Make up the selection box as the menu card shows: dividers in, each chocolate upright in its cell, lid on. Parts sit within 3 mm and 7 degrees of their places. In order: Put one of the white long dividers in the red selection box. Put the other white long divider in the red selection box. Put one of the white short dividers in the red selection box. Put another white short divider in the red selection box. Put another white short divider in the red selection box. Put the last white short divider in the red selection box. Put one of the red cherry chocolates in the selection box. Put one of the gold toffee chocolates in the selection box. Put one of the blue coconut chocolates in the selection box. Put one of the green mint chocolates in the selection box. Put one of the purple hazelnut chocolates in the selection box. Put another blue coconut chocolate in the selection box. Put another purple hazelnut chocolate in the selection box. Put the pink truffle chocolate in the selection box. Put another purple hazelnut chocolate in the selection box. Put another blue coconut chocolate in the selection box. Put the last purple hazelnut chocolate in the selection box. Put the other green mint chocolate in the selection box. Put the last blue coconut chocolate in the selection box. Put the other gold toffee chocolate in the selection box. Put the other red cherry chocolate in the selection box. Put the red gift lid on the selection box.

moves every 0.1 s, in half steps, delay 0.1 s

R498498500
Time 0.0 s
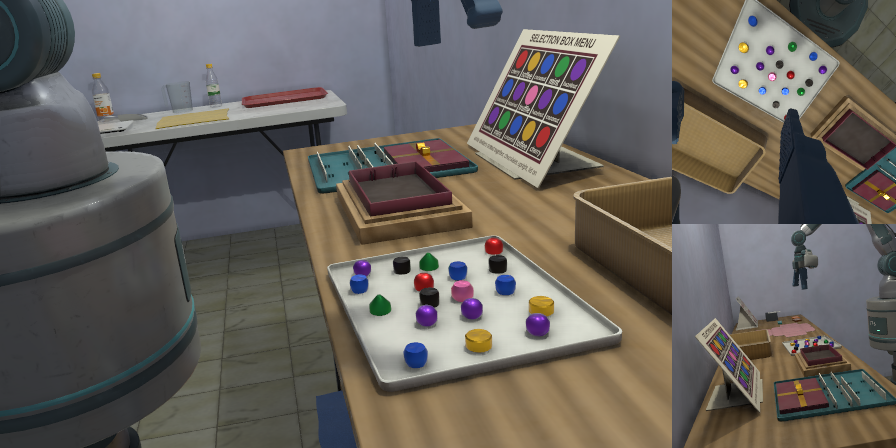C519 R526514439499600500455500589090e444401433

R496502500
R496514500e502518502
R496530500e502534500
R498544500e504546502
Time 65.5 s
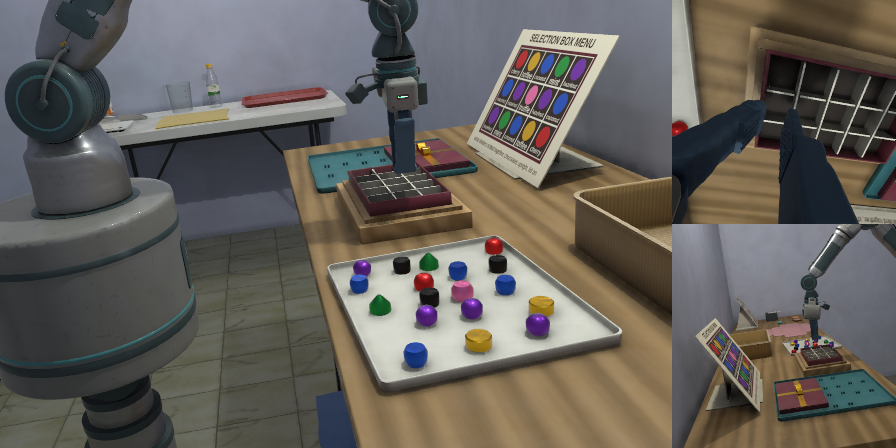C519 R521569500500600505506495600033e449441497

R504496393507570493500
R504496393505572493500
R504498393505570493500
R504498393505570493500
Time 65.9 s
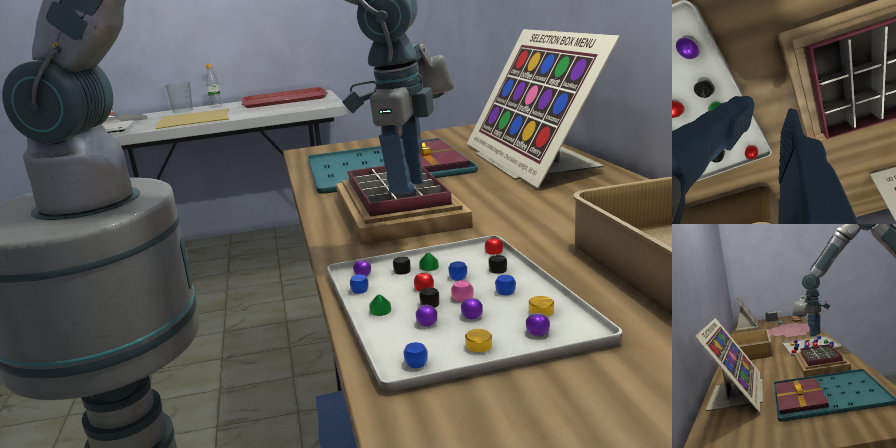C519 R521569481507599509548489587033e448440489

R503498391505570493500
R503498391505570493500
R503502391505570491500
R504512395505568493500
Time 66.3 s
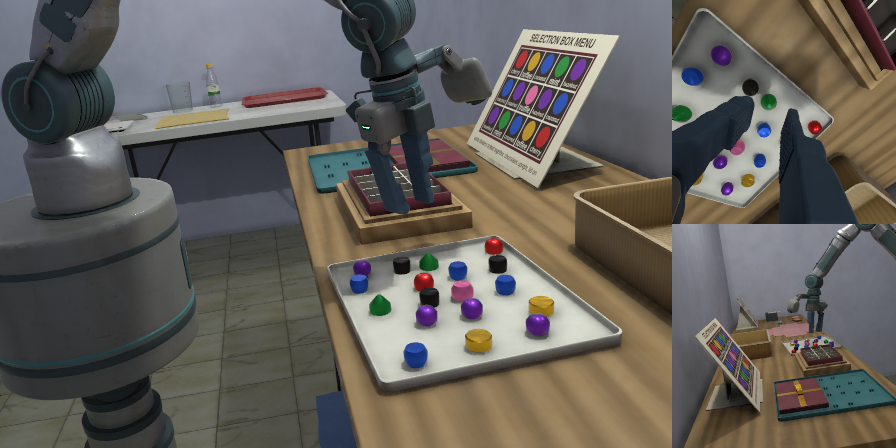C519 R523569458516598508584482551033e446441478

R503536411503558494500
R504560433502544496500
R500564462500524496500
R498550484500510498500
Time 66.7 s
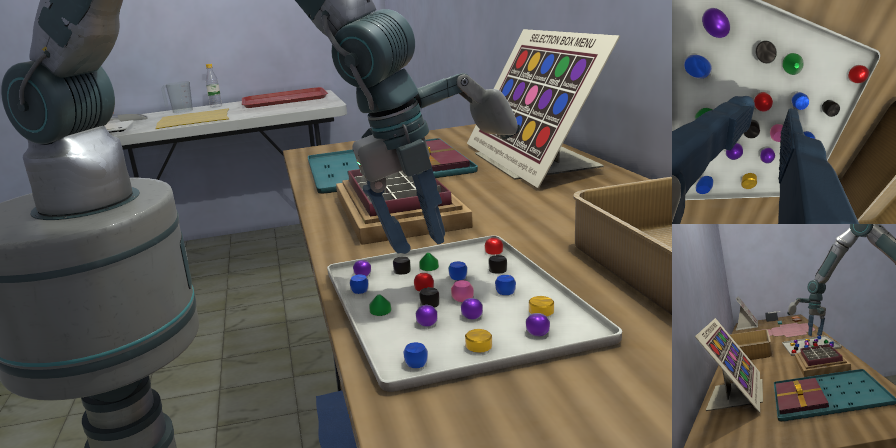C519 R523578441521598504596478515033e449446469

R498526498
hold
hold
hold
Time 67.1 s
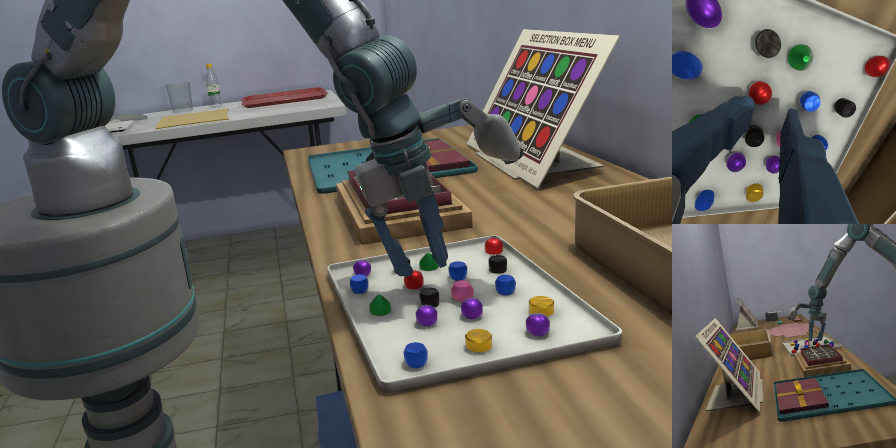C519 R523584440522597504597478513033e452450466

hold
hold
R485498514
R472498525
R467498531
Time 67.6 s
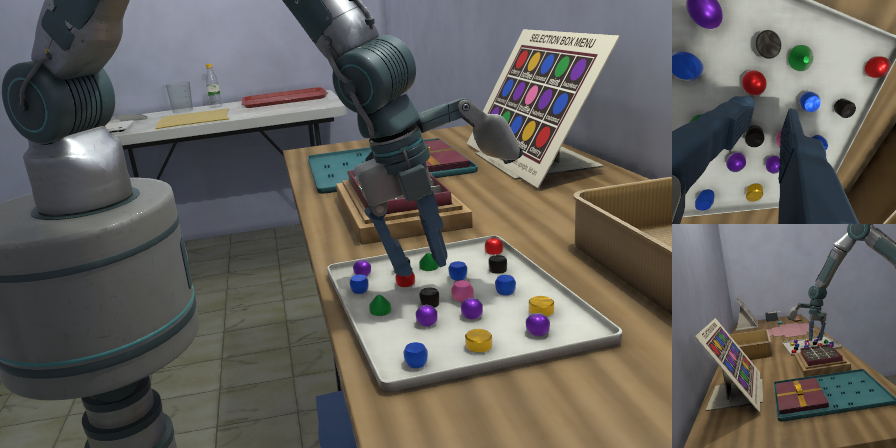C519 R523584441522597504597478513033e451449467

R470498527
R481498516
hold
hold
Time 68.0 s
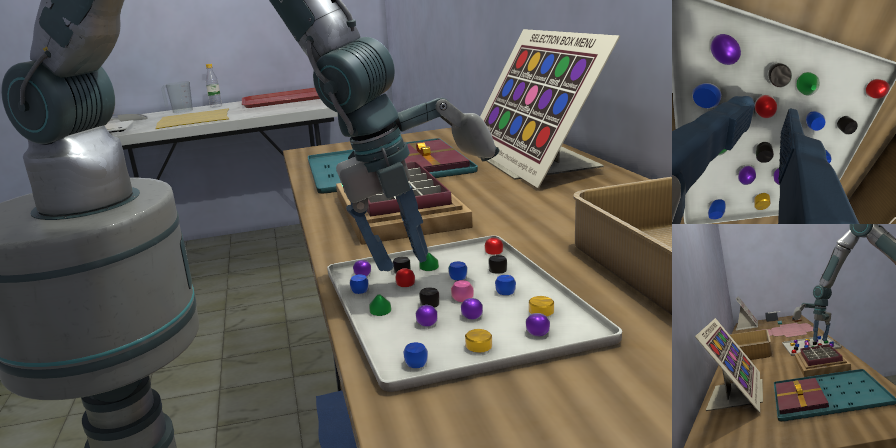C519 R517584446522597503596477513033e449446469

hold
R498516502
R498532502
R496536500
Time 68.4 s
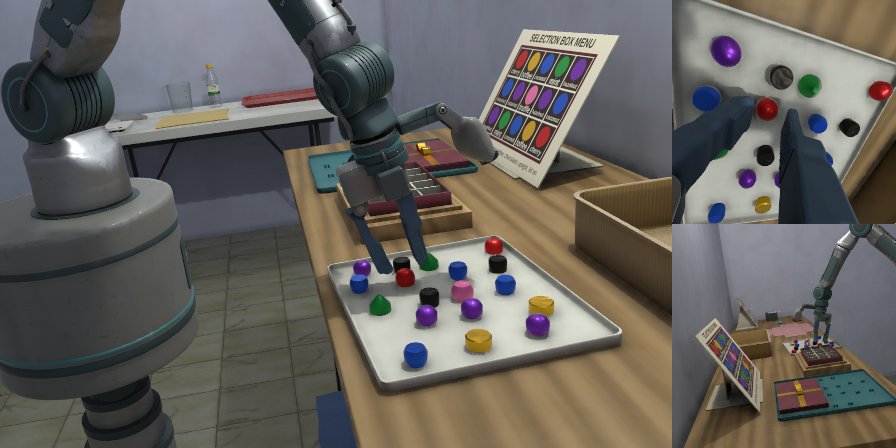C519 R517586446522597504597478513033e450447469

R496524500
R494512501
hold
hold
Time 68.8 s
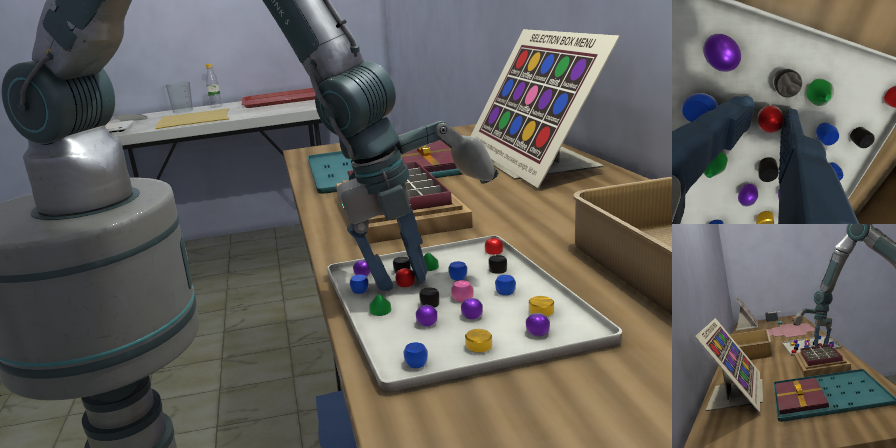C519 R517591446522597503597478513033e453450467

R498500500500500500488
hold
hold
R500498500500500498500
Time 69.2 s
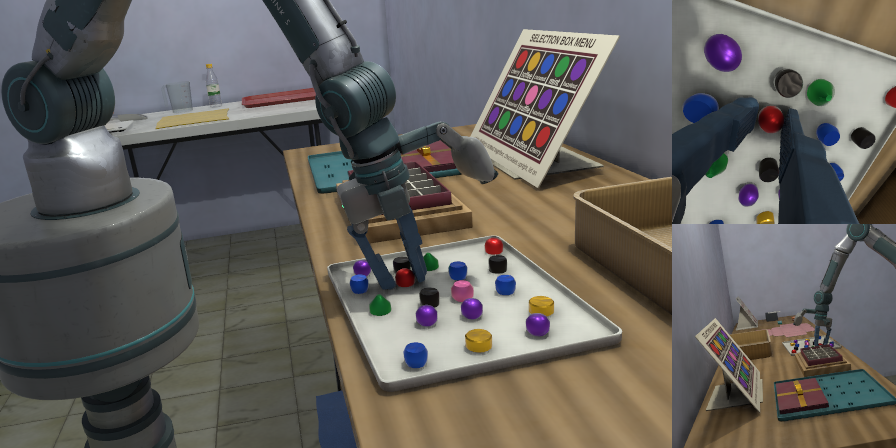C519 R517591446522598503597478513026e453450467

hold
hold
hold
R498476502
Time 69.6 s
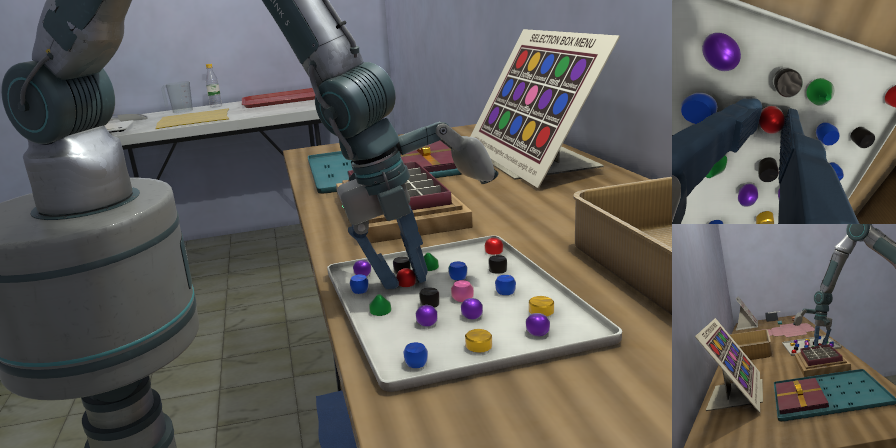C519 R517591446522597503597478513025e453450467

R498450504
R499422514
R501410530
R503416556
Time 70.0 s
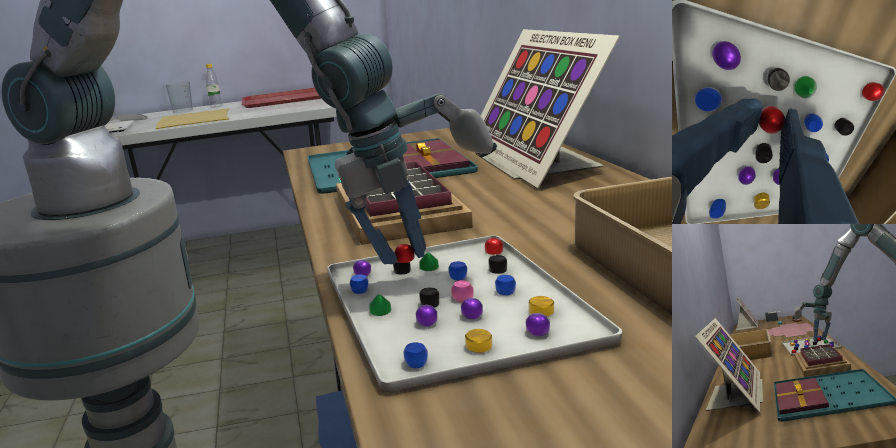C519 R517580448523597503596477513025e448445470

R506436578
R509462596
R510482604
R511494607
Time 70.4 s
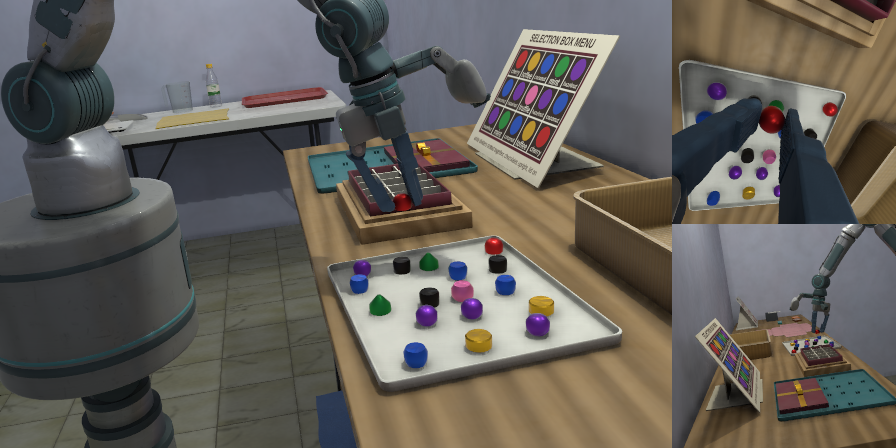C519 R519569464522597503597478513025e442438480

R511496609
R511496609
R509496610
R509498608
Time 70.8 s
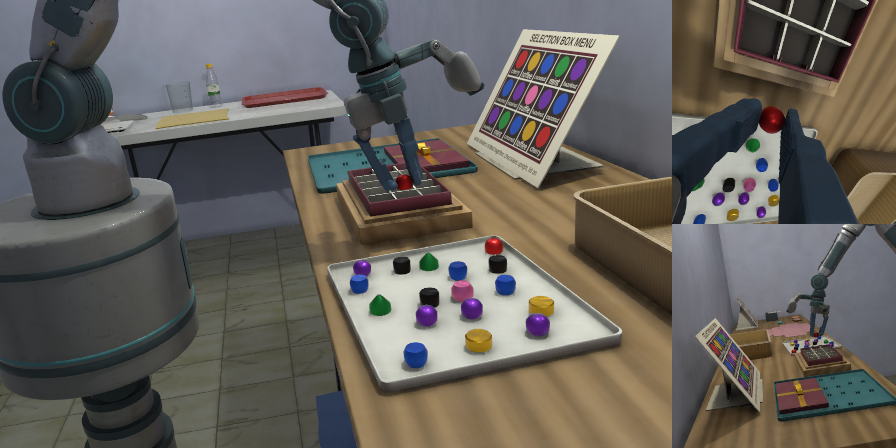C519 R522569487522597502597478513025e443437491

R511498607
R511498607
R509496610
R509496608
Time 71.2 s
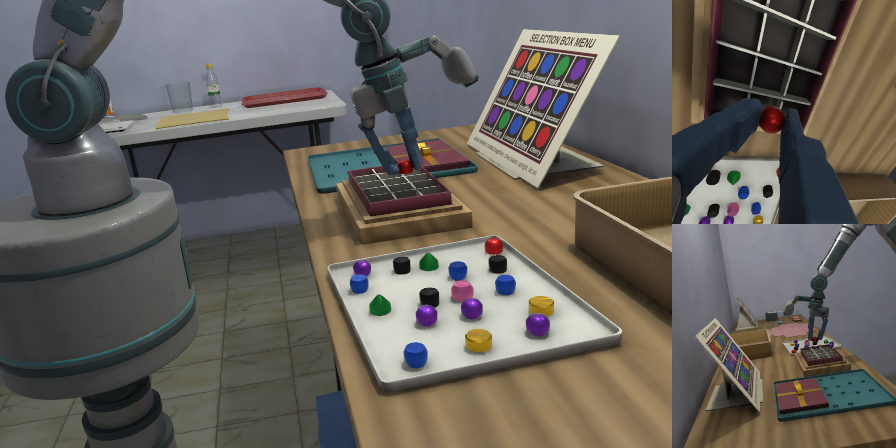C519 R525569512522597502597478513025e444438504

R511496607
R511498607
R509498608
R508502606
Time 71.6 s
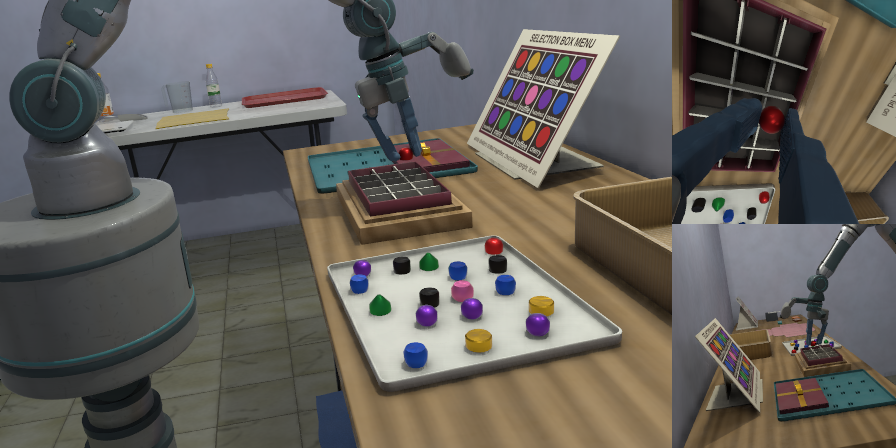C519 R528569531522597502597478513025e446440512

R510508598
R506522566
R501532532
R499522508
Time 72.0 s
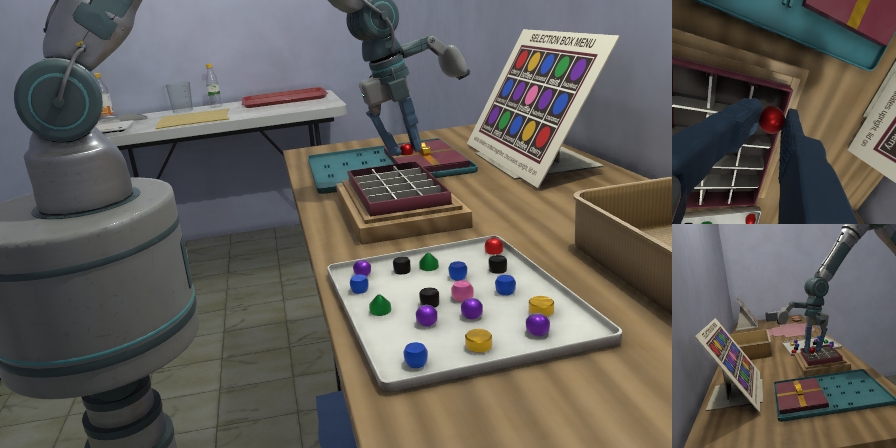C519 R530572548522597502597478514025e449444521

R498508502502500500500
R498496500
hold
hold
hold
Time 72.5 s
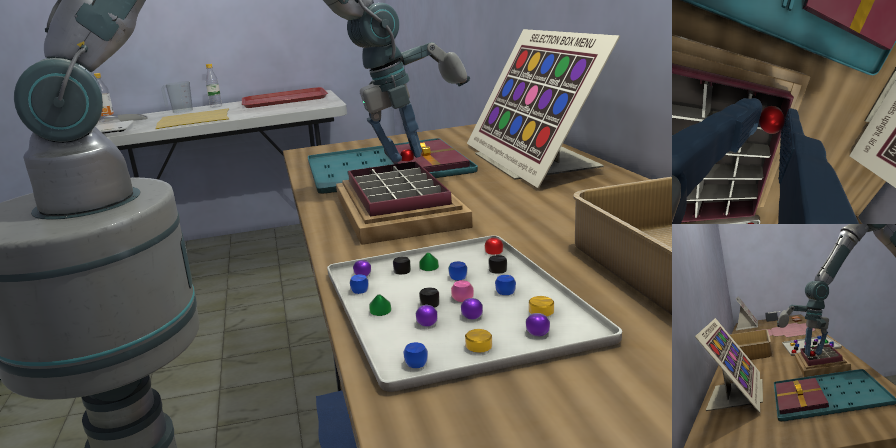C519 R530574549522597503597477513025e451446522

R498504498
R500512498
R500516498
R500512498
R498506496
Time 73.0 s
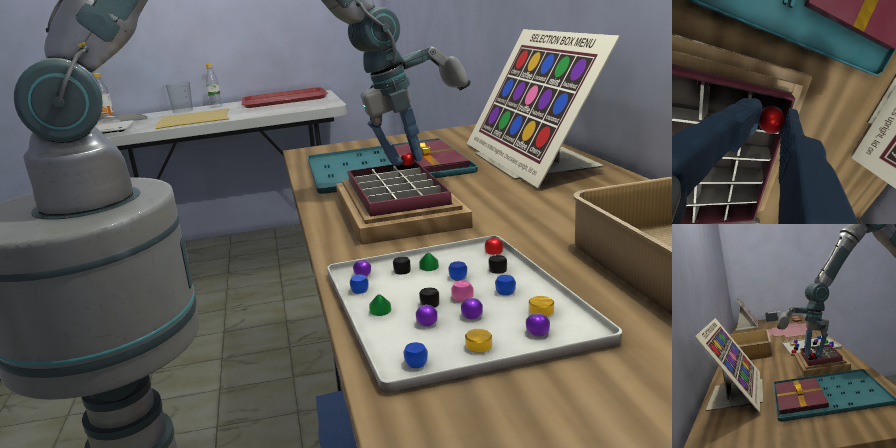C519 R530577549522597503597477513025e452447523

R496500498500500500510
R498498500500500500503
hold
R496500498
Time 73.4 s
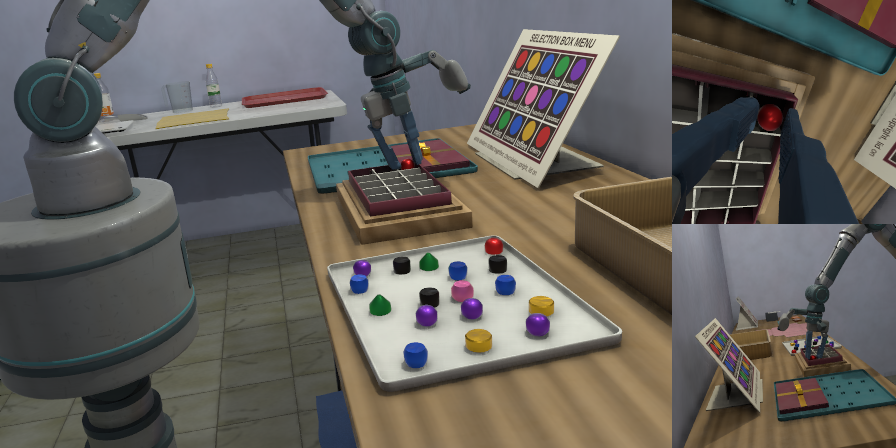C519 R530578549523597503596477513033e452447523

hold
hold
hold
hold
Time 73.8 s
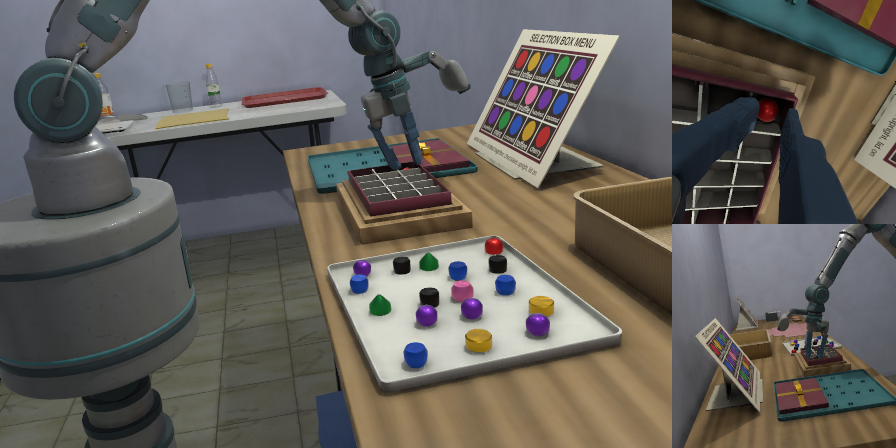C519 R530578548522597503597478513028e452447523

hold
R498474498
R499452490
R500448458
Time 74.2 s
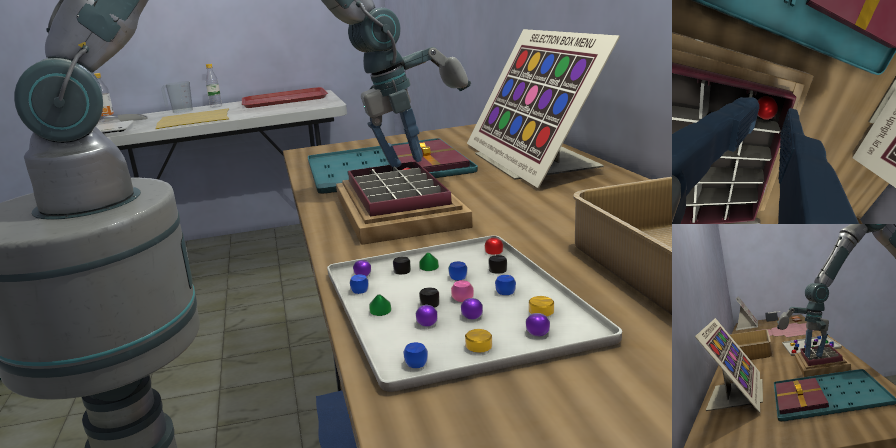C519 R530573548522597503596477513028e450445521

R500462422500500500506
R502480397
R501492389
R503498387
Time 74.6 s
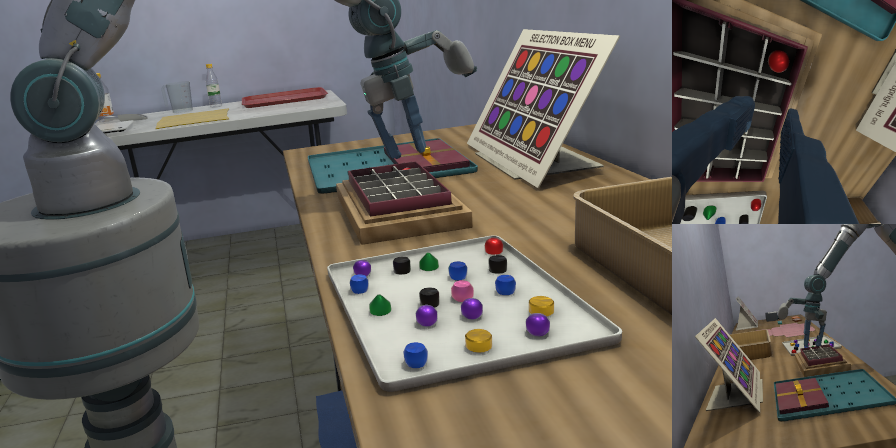C519 R531569529522597504596477514034e448441512

R501498387
R501496387
R501496387
R501498387
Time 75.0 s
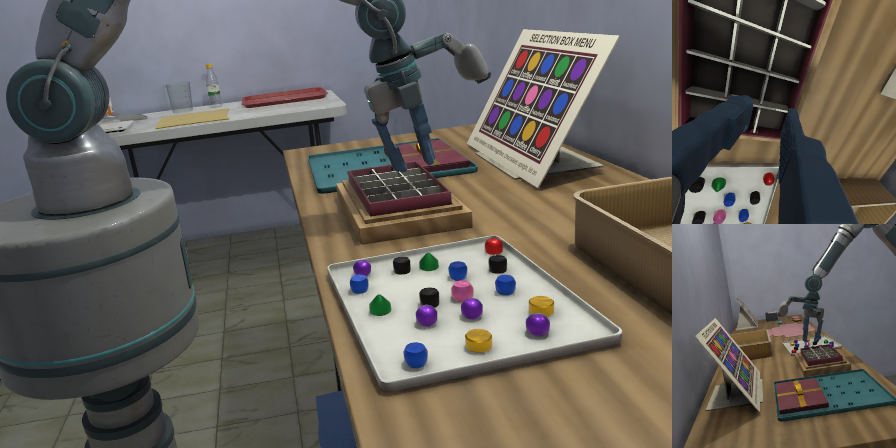C519 R531569508522597504597478513034e448440503

R501498389
R501498389
R501496389
R501498387
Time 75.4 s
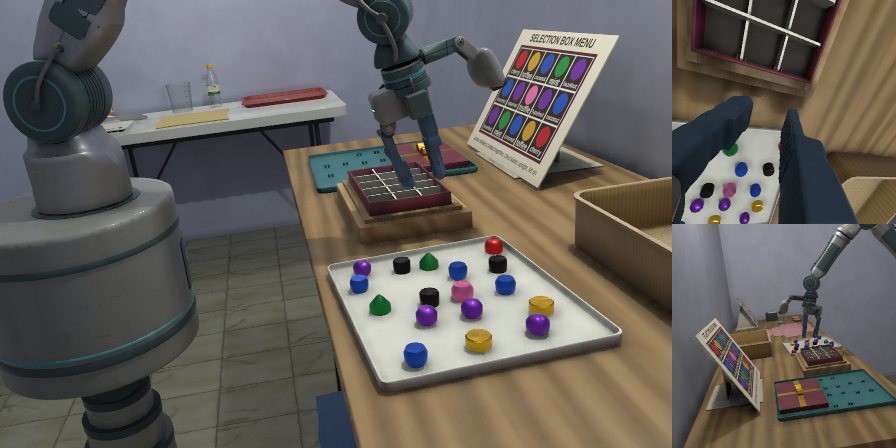C519 R532569482522597504597478513034e448441489

R501498387
R501498389
R501496389
R501496389
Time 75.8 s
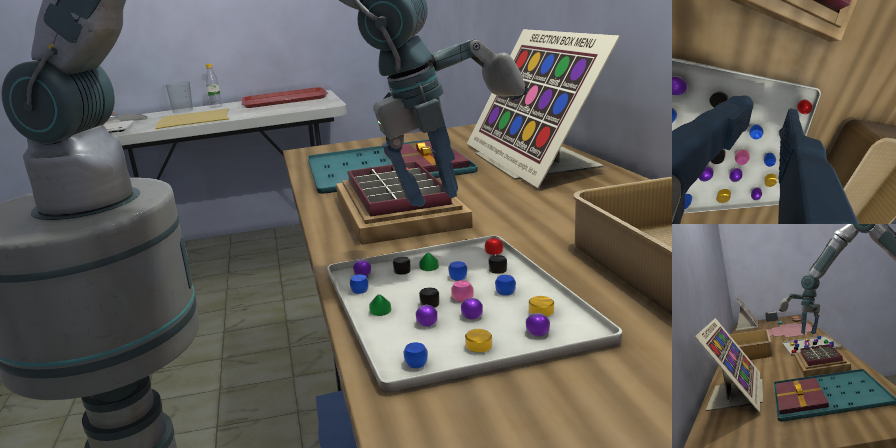C519 R532569462522597504597478513034e449442481

R499496388
R501496389
R501498389
R501498389
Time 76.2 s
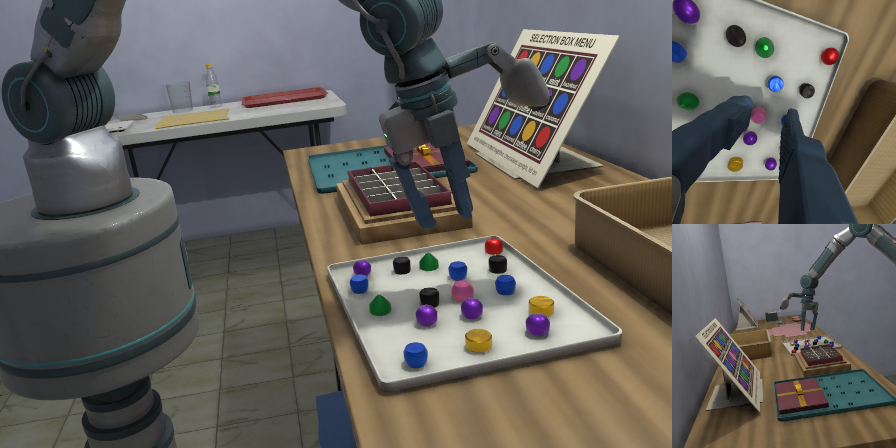C519 R533569438522597504597478513034e450447470

R499498390
R499502390
R502510393
R501536407
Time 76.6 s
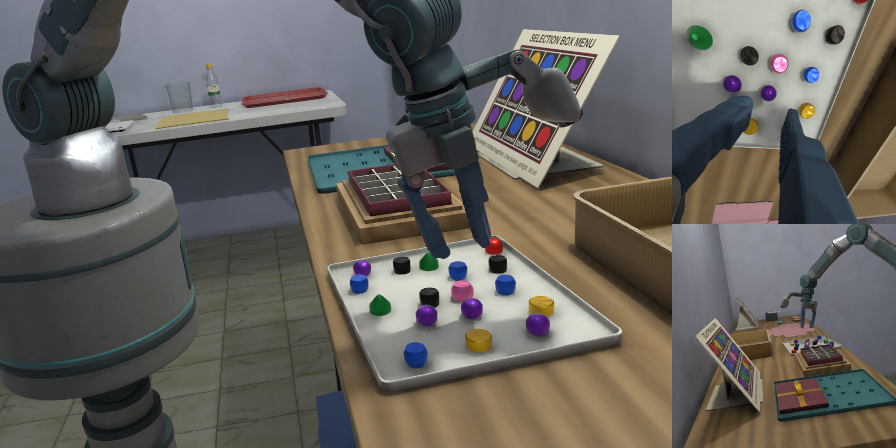C519 R533569415522598504597478513034e451454458

R499560430
R498566460498500498500
R498552484
R498526498
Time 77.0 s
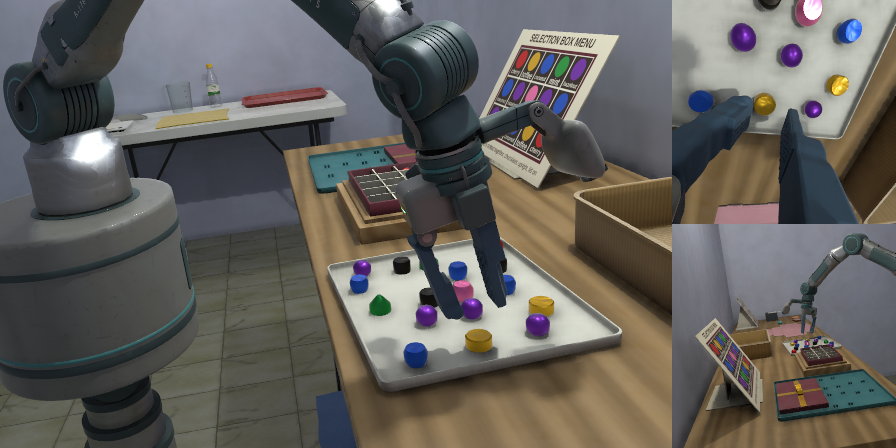C519 R533581402522597504597478514034e455465448

hold
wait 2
R498498502
hold
R498498502
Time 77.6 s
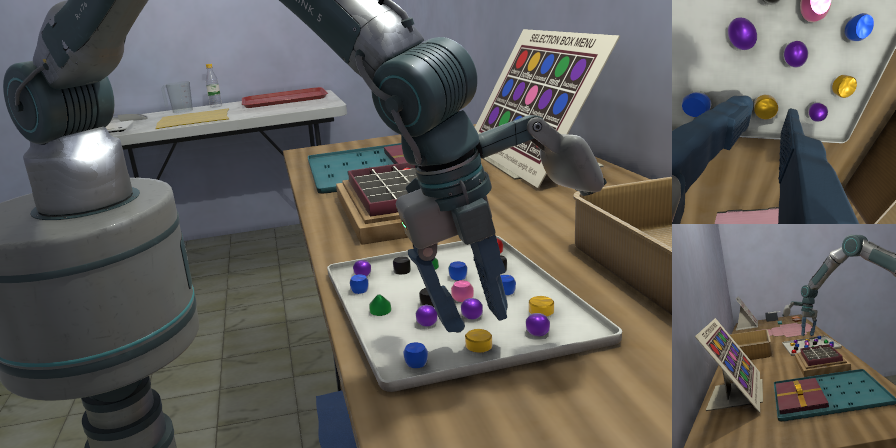C519 R533584402522597503596477513034e456466447

hold
R498496502
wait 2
R498516500
R498534500
R496538500
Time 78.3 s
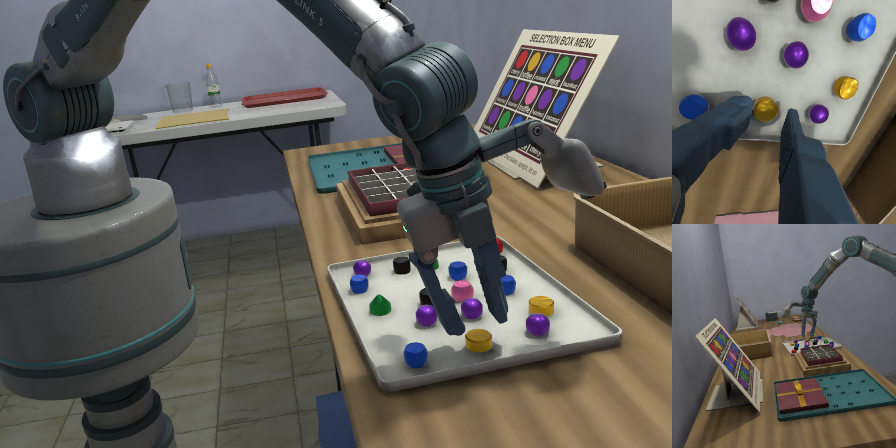C519 R533586402522597503597477513034e456467447

R496524500
R494510501
hold
R498498500498500500487
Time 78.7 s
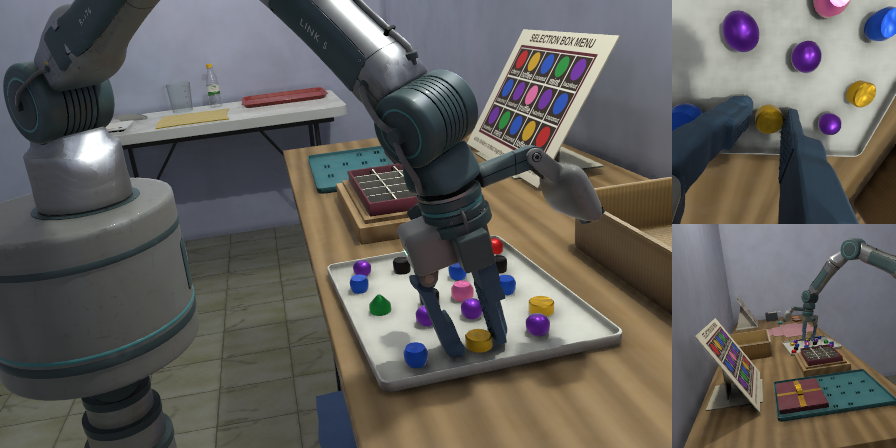C519 R533591402522597503596477513034e457470446

hold
hold
hold
hold
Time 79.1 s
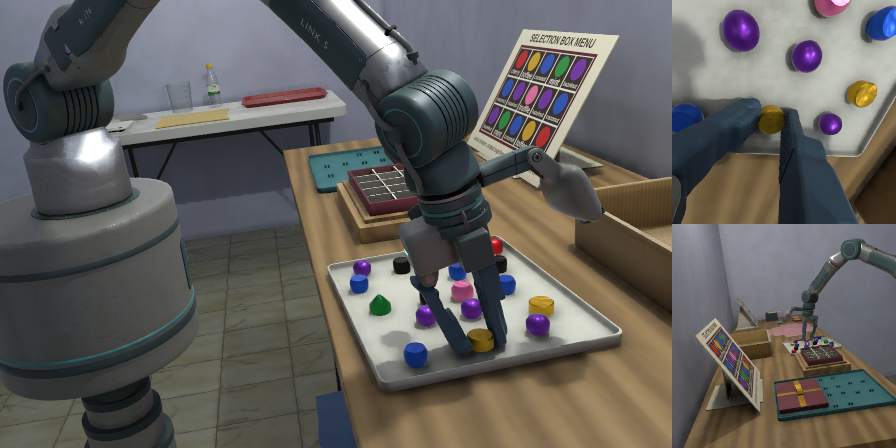C519 R533591402522598503597478514026e458470446

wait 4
R498496500
hold
hold
R496472500
R496444502
R497414514
